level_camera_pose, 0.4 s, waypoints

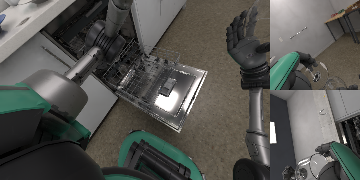R 296 217 254, -31 -94 -12, -28 -3 96, 96, tips 15 -12 123, 22 106 124, 3 106 126, -13 106 122, -28 104 102. L 231 58 233, 40 90 16, -71 42 -57, 49, tips 16 -15 124, 24 -82 125, 6 -74 124, -10 -43 56, -22 -42 51. Base. Head 32 40. Camera 993, -23 87 43, 97 25 0
R574554314469406488472497596096t500500500i500500500m500500500r500500500l500500500 L558515308540590516429542443049t500500500i500500500m500500500r500500500l500500500 B500500500 E500500

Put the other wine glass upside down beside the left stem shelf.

R589568311469406488472497596096t500499501i500500501 L557515310540590516430541442034t502484498i498514499m500502500
